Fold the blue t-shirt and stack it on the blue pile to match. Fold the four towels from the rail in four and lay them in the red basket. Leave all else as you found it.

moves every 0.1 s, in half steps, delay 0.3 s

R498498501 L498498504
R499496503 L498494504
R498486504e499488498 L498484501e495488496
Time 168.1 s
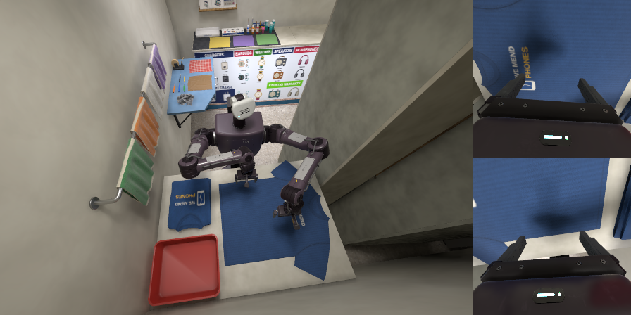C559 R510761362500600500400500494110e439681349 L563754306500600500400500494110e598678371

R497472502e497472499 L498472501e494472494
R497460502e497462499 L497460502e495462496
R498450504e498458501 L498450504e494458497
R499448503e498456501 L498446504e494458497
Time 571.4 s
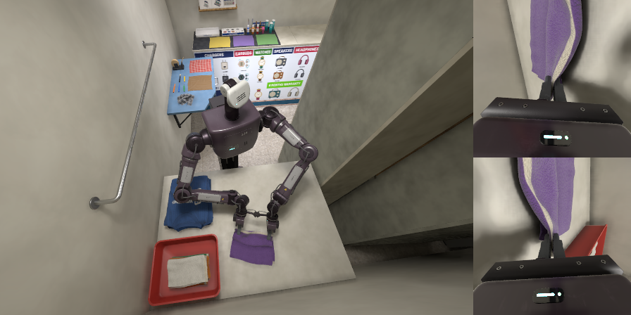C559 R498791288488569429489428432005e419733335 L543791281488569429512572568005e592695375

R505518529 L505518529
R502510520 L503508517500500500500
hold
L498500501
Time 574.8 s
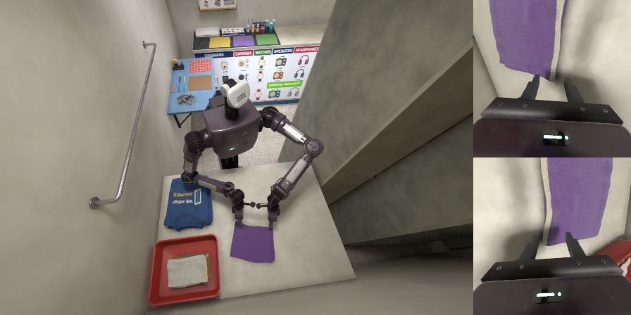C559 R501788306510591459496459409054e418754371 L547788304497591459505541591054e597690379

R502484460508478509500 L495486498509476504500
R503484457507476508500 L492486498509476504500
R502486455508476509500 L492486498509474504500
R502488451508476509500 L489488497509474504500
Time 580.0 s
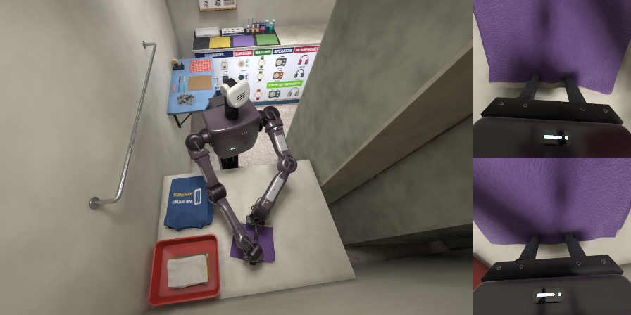C559 R517801253499599487599500487054e468729333 L522800299499599488401500513054e565708364

hold
R498508505500500500493 L502508503500500500492
hold
L502508503
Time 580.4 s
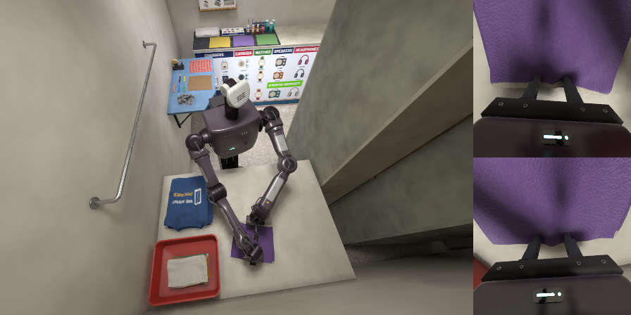C559 R517801253498599488599500487046e468728333 L522800299498599488401500513047e565708364

hold
R498508505500500500492 L502508503500498500493
hold
hold
hold
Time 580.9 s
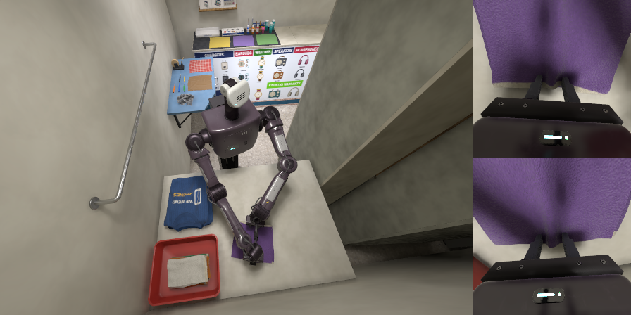C559 R517801253499599488599500487034e468729333 L523800299499599487401500513034e565708364

R497508506500500500492 L500508504503500501490
L500508504503500501490
R496508505 L500508504500500500500
R496508505503500501500
hold
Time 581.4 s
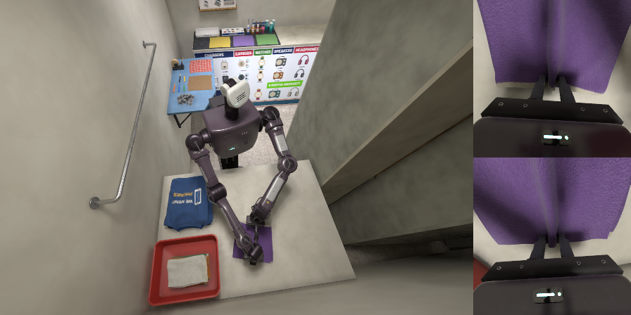C559 R517801253499599487599499487025e468729333 L523800299498599488401500513025e565708364

hold
R499498503 L500500500500500500500
hold
hold
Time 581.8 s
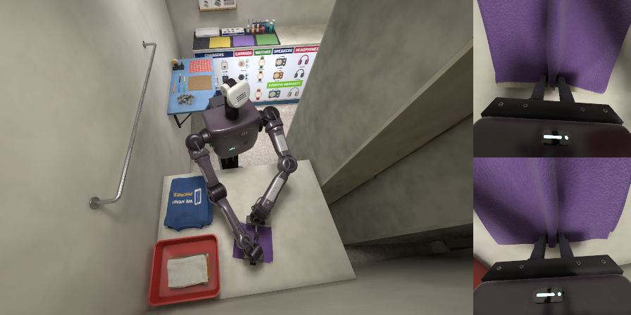C559 R517801253499599488599500487025e468728333 L523800299499599487401500512025e565708364

R498500504 L500502504500500500503
hold
hold
R498504504
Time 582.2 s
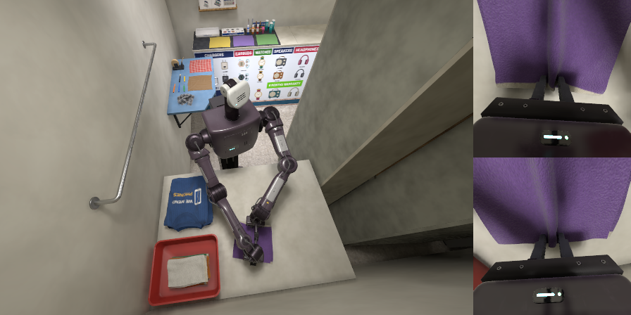C559 R517800253499599488599500487025e468728333 L523800298499599488401500513024e565708364

R498506504 L500506504
R498506504 L500508504
R498508504 L500508504
L500510504
R498508504500500500494 L500508504500500500490
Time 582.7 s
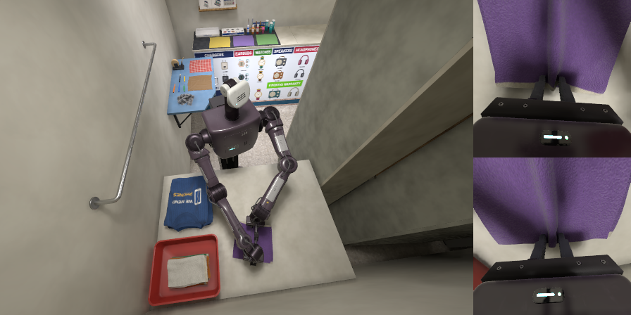C559 R517800253499599488599500487025e468728333 L523800298499599487401500512027e565708364

L500508504500500500490
R498508504500500500494 L502508503501500502490
hold
L500508504502500499500
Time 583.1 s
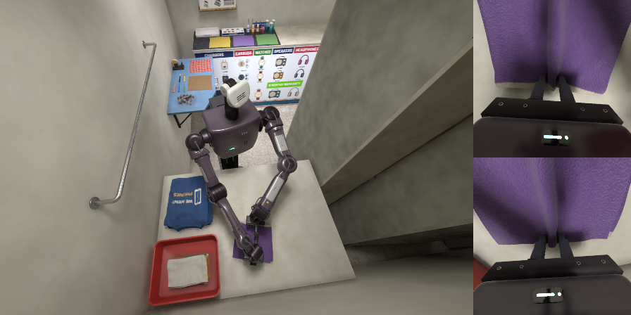C559 R517801253499599488599500487025e468728332 L523800298499599487401501512027e565708364

hold
R498508504500500500492 L500508504500500500494
hold
hold
